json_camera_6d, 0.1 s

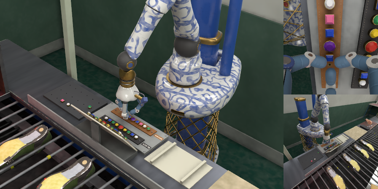R -56 82 1699, 0 82 57, -95 17 -24, 14, tips 0 -16 132, 13 8 133, -11 6 131. Base. Camera 1068, 2 -82 -57
{"arm": {"position": [-0.056, 0.082, 1.699], "rotation": [0.297, 0.543, -0.786, -0.955, 0.168, -0.245], "gripper": 0.014, "thumb": [0.000, -0.016, 0.132], "index": [0.013, 0.008, 0.133], "middle": [-0.011, 0.006, 0.131]}, "base": [0.000, 0.000, 0.000]}

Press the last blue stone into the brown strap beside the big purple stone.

{"arm": {"position": [-0.081, 0.070, 1.703], "rotation": [0.297, 0.551, -0.780, -0.955, 0.168, -0.245], "gripper": 0.022, "thumb": [0.000, -0.019, 0.132], "index": [0.017, 0.010, 0.133], "middle": [-0.015, 0.009, 0.132]}, "base": [0.000, 0.000, 0.000]}
